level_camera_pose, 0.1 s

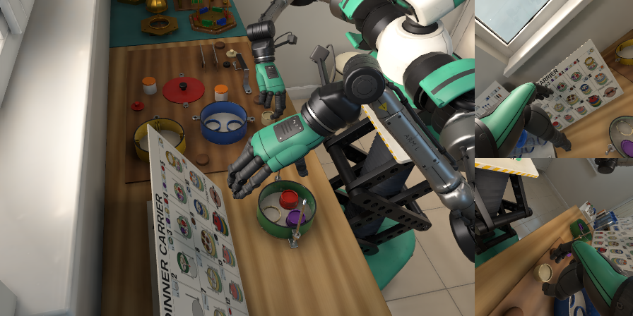R 115 741 876, -11 99 -5, 43 0 -90, 51, tips 15 14 124, 24 80 126, 7 80 125, -10 40 66, -21 39 59. L 65 487 403, 0 100 0, 98 0 19, 96, tips 15 12 123, 21 -106 124, 4 -106 125, -13 -107 122, -28 -104 102. Base. Camera 802, 2 74 67, 100 -2 0
R529685469489599495543500410051t500500500i500500500m500500500r500500500l500500500 L516622351500600500598500519096t500500500i500500500m500500500r500500500l500500500 B500500500

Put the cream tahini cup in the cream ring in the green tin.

R529690469489599495542500409053t500499500m500501500
